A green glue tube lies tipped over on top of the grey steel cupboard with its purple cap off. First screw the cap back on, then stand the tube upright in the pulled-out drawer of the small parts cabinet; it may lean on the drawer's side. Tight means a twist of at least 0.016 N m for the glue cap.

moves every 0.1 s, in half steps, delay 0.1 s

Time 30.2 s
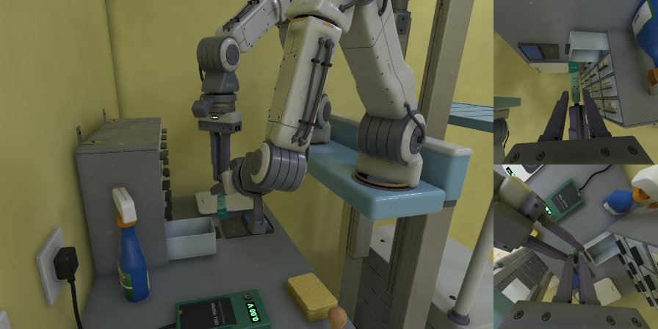C518 R484559405500600500410500543008e523463459 L484565405461548579410500456044e533467374

hold
L503498497
L512498478
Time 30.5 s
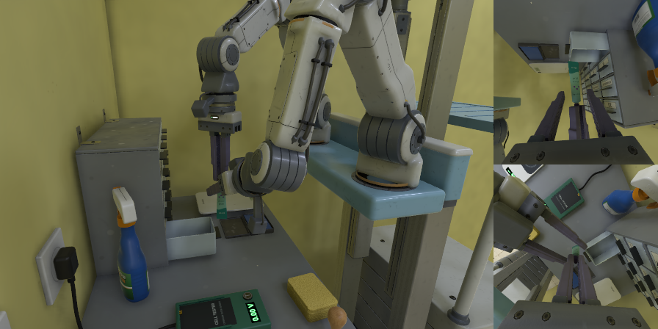C518 R484559405500600500410500543008e523463459 L484565405461548579410500456044e533467374

R499500502 L522498456
R491502511502498499500 L533500431
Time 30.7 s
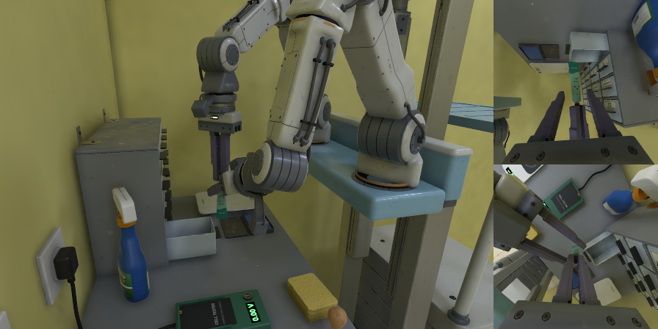C518 R484559405500600500410500543008e523463459 L485564404461548579410500456044e533467374

R480506523502496501500 L539500421
R462512541504492501500 L537500424
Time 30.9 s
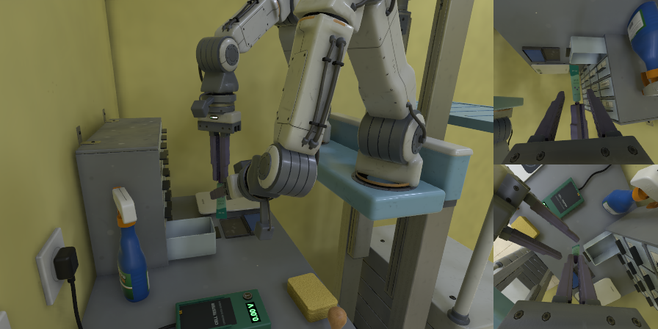C518 R483559406500600500409500542008e523463459 L487564399461548579410500456044e535467371

R450520555504488501500 L533500436
R440542562506486500500 L522500456
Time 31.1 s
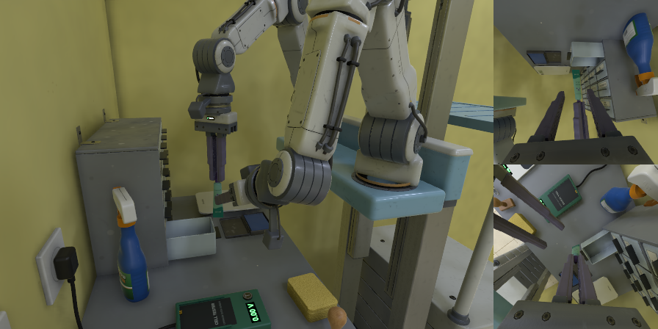C518 R480560410500600501408499540008e521464460 L491564392461547579410500456044e538468366

R441566562507484502500
R454588548507482502500
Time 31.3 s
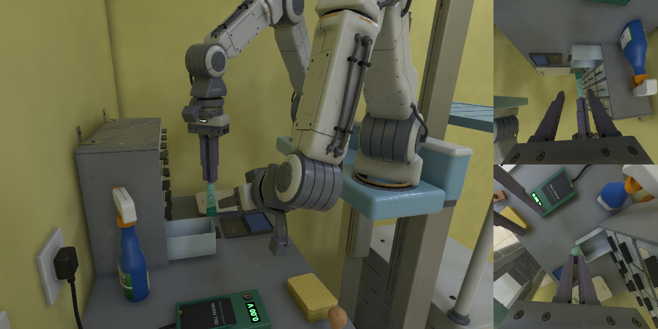C518 R476562413500600503407499537008e520464460 L492564389461547579410500456044e538469365

R472600532507482502500
R486596517507486502500
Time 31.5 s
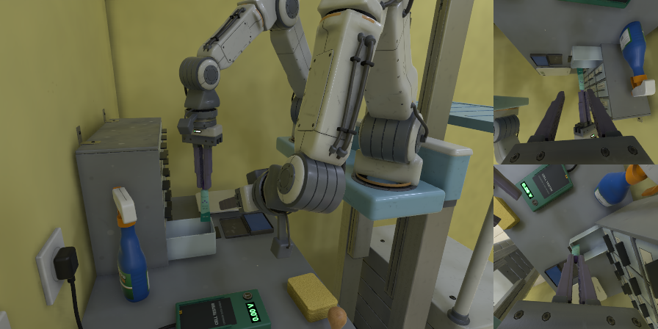C518 R472571417499600505405498532008e515467459 L492564389461548579410500456044e539469365

R494586508504490501500
R499570502502494501500
